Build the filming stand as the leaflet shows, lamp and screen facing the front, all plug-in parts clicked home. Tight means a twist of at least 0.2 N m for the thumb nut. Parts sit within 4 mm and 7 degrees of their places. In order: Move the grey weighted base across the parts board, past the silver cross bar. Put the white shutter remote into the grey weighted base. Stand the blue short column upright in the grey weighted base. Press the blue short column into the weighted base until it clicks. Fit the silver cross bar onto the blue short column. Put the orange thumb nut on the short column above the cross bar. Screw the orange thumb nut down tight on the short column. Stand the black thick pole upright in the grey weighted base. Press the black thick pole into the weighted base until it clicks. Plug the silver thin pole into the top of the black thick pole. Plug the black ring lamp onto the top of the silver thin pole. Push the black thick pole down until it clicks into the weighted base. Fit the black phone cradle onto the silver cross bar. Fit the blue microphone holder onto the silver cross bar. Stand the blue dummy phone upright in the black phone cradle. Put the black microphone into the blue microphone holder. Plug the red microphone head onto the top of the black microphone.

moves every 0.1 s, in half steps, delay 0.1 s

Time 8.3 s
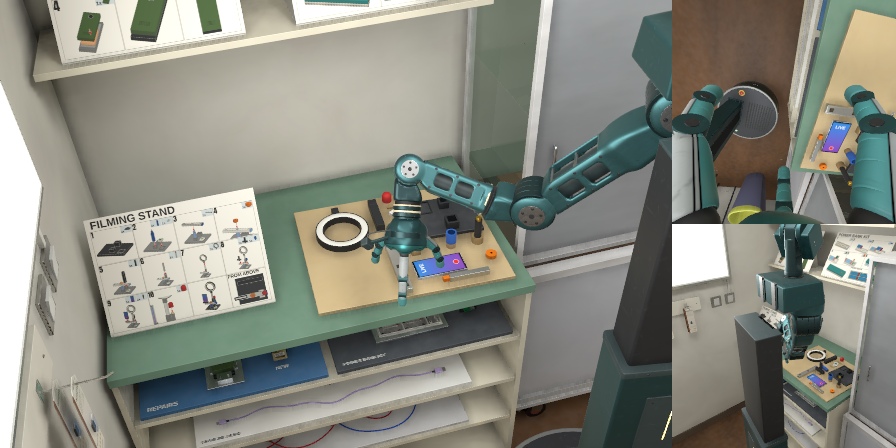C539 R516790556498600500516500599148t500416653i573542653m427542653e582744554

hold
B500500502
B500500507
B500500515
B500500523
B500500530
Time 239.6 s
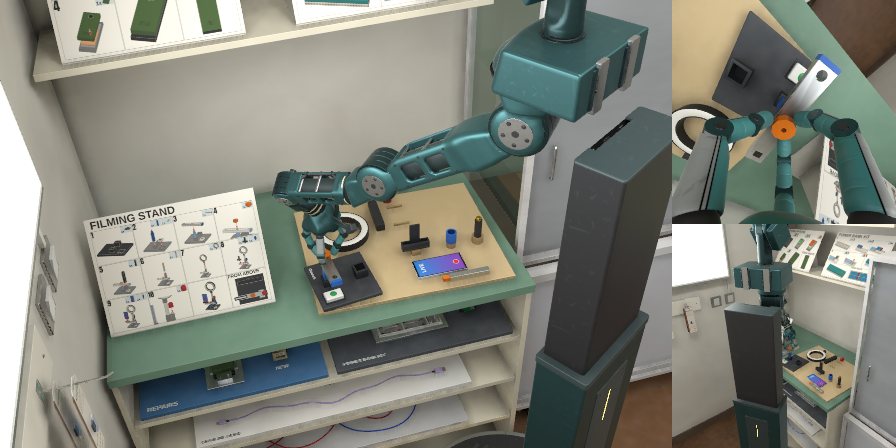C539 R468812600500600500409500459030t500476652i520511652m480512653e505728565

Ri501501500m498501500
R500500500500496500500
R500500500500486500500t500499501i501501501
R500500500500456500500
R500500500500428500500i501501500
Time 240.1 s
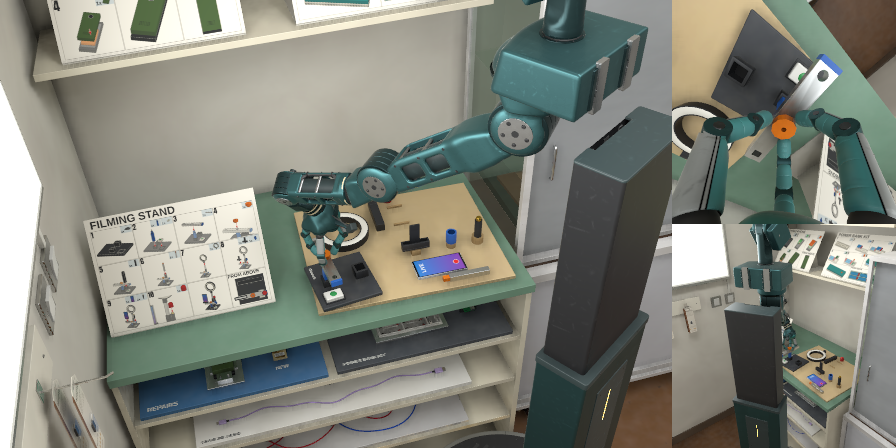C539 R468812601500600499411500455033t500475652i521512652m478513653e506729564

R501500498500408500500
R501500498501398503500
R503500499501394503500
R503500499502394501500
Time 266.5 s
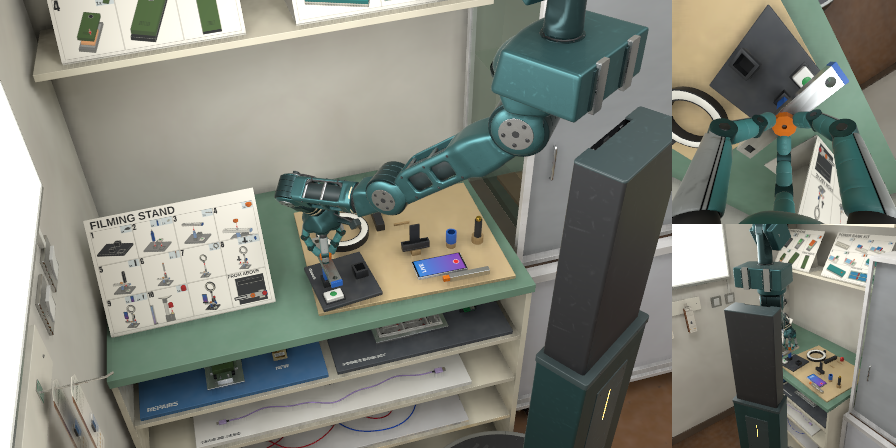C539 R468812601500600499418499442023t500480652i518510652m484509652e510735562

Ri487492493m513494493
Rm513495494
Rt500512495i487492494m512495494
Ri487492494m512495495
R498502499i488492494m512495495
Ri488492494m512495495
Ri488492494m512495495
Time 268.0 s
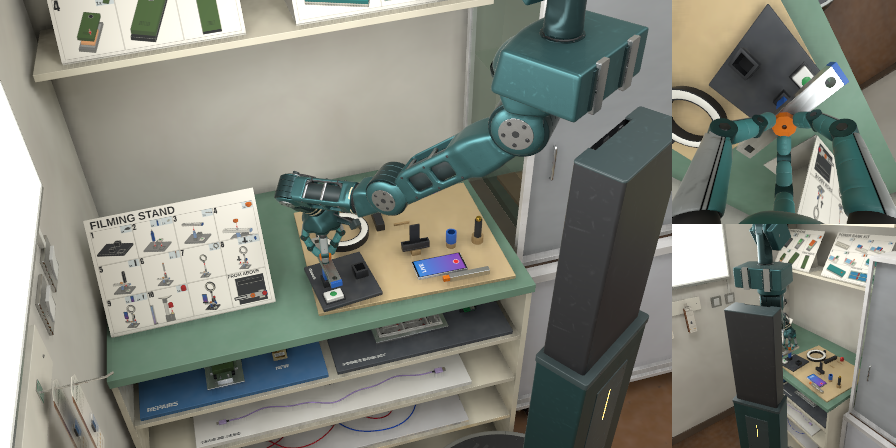C539 R468812601500600499418499442023t500480652i518510652m484509652e510735562

R500492500t501513494i486491493m514495494
Rt501512494i487492493m513496494
Rt501514493i486491492m515495492
Rt501515492i484489491m517494491
Rt501517491i481488489m519493490
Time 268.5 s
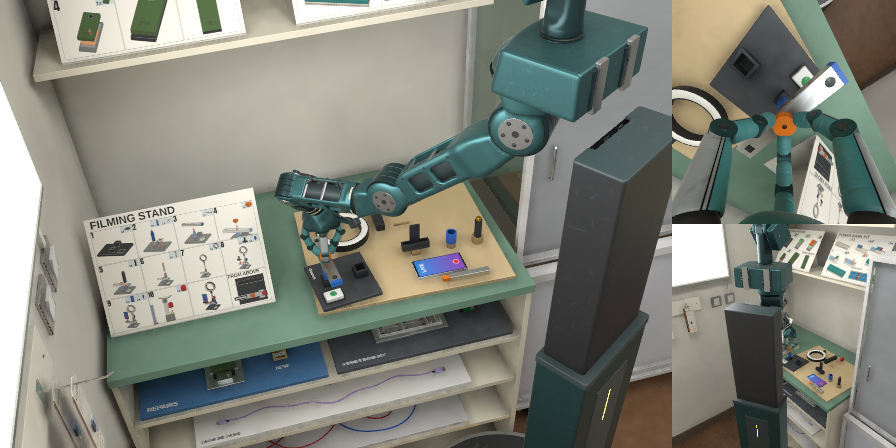C539 R468811601500600499418499442023t500480652i518511652m484509652e510736561

Rt501518491i480487488m520492489
Rt501519491i479487488m521492489
R499496502499500497500t501519490i479487487m521492488
Ri479487488m521492489
Rt501519491i480487488m521492489
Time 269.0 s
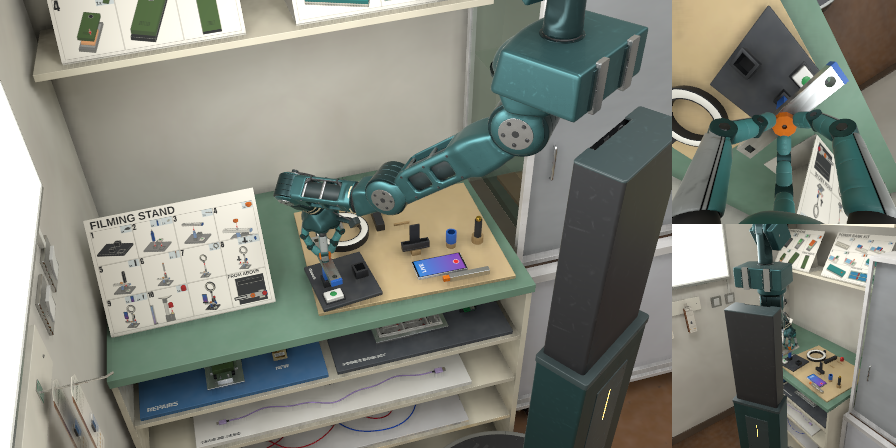C539 R468811601501600499418500442022t500480652i518510652m484509652e510735562

R500500500498502499500t501516492i483489490m518494491
Rt501513494i485490492m514496494
Rt501513494i485490492m514496494
Rt501514494i485490492m514496494
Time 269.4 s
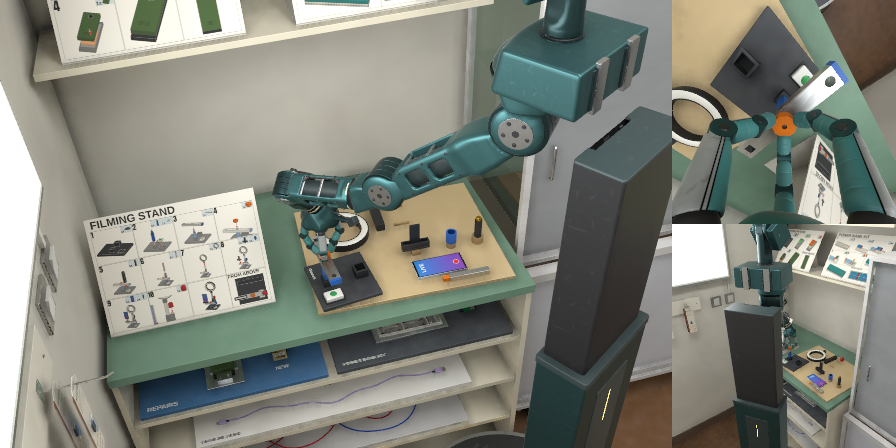C539 R468811601501600498418500443023t500480652i518510652m484509652e508733563

Rt501514494i485490492m514496494
Rt501514494i485490492m514496494
Ri486490492m513496494
R500500500t501513494i486491493m513497495
R500502500t501513494i486491493m513497495
R500506500t501513494i486491493m512497495
R500510500t501512494i486491493m512497495
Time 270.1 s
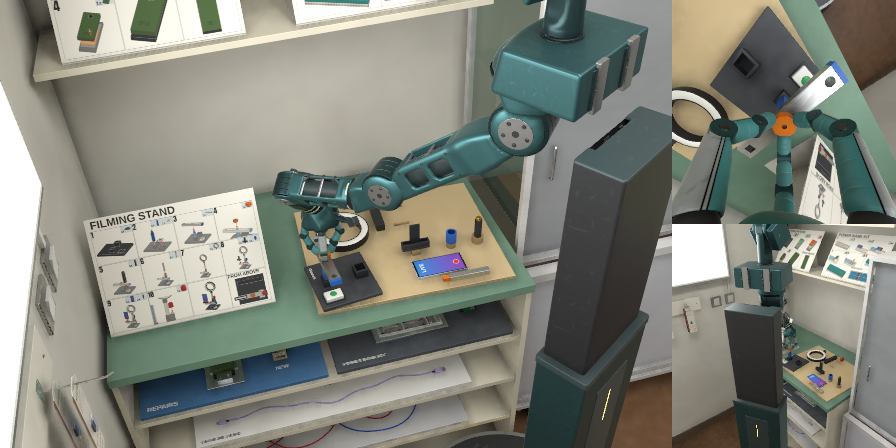C539 R468811601501600498418500443023t500480652i518510652m484509652e508733563

R500512500t501512494i486491493m512497495
R501514498t501514494i485490492m514496494
R503518499t501516492i482488490m517495492
R503522499t501519490i479486487m521493489
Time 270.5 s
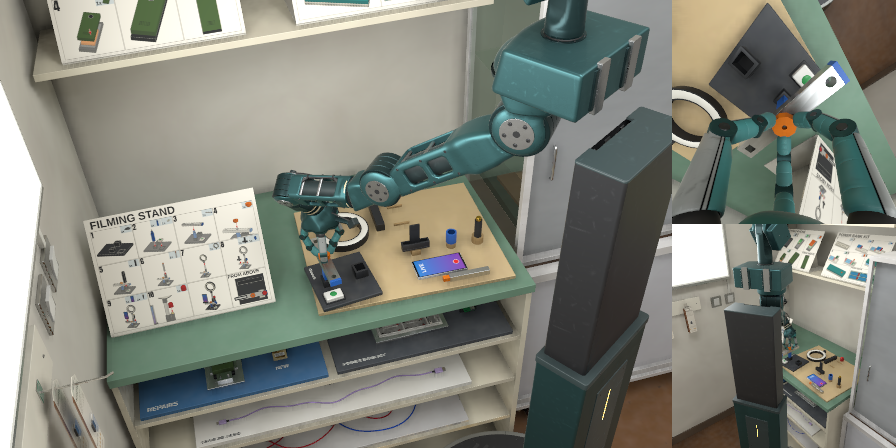C539 R467812601501600499418500443023t500480652i518510652m484509652e507730564

R503524499t501520490i479486487m521493489
R501524498t500519491i477487487m523487486
Rt500521490i475485485m525486484
Rt500522488i473485483m526485482
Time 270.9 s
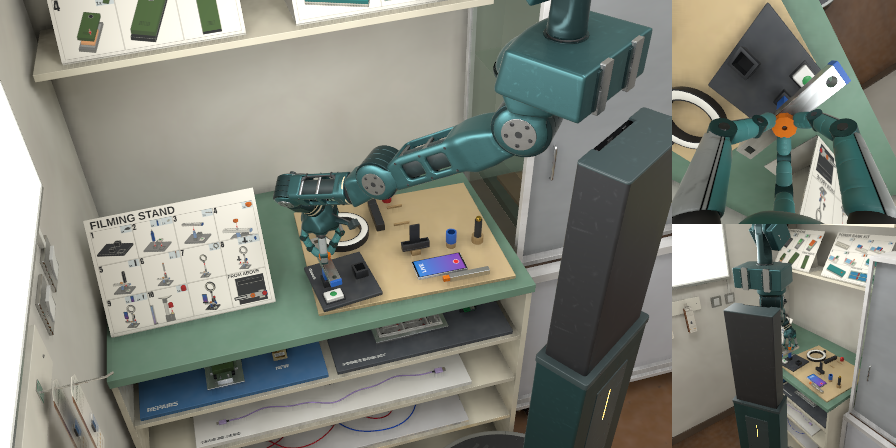C539 R468813601501600499418500443022t500481651i518510651m485509651e504726565

hold
Rt500523488
Rt500524487i471483481m528484481
R503520499t500525487m528484480
R503518499
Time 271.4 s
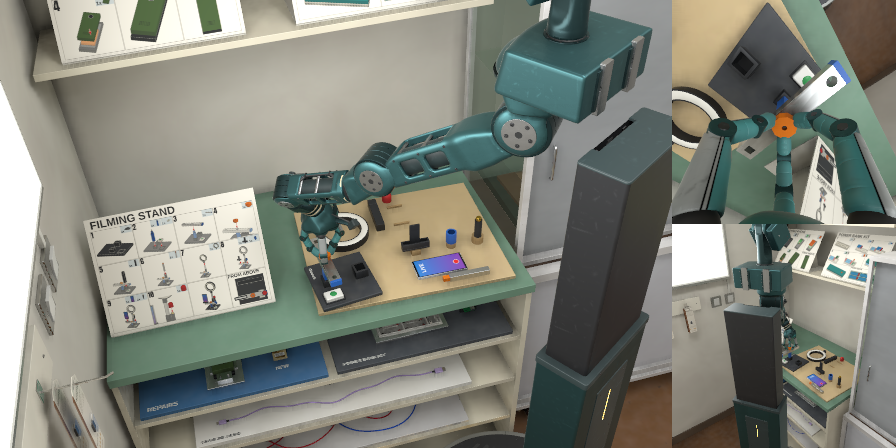C539 R468813601501600499418500443021t500481651i518510651m485509650e503725565

R503514499
R503510499
R503504499
R503500499
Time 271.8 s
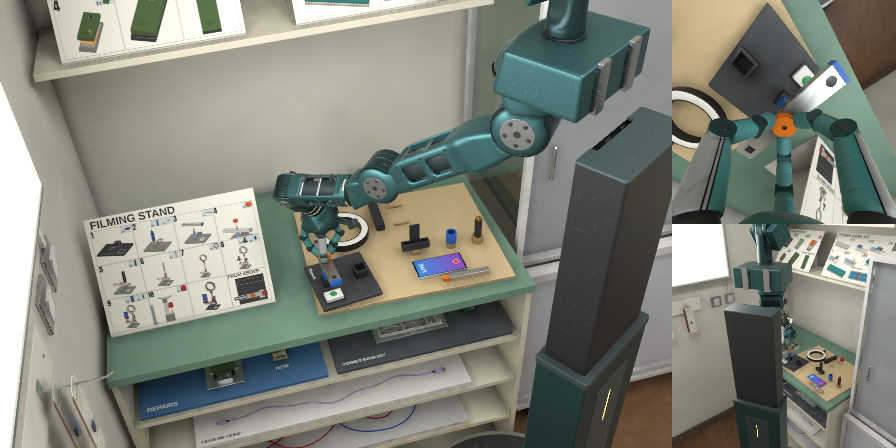C539 R468813601501600498418500443021t500480651i518510651m485509650e506729564

R501496498
R501496498
R500494500t500519491i478487488m521488487
Ri478487487m522487486
